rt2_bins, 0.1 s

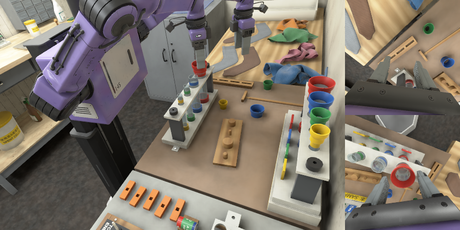R 367 137 201, 0 0 -100, -38 93 0, 67. L 500 298 171, -2 1 -100, 50 -86 -2, 56. Base. Camera 579 -599 583, -35 70 -63, 93 32 -16

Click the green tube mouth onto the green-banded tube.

0 129 115 132 128 128 128 73 144 125 117 128 128 142 103 128 128 128
